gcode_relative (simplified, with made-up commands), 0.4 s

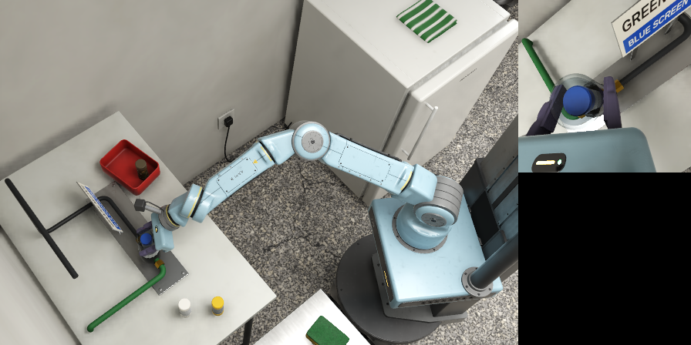R 863 -12 106, 79 6 -61, 8 -100 0, 53. Base. Camera 707 643 1583, -11 -48 -87, -99 13 5

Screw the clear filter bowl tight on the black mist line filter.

G91 G1 X-9.8 Y-2.4 Z-0.3 A-0.7 B-0.2 C-22.4 S43.8
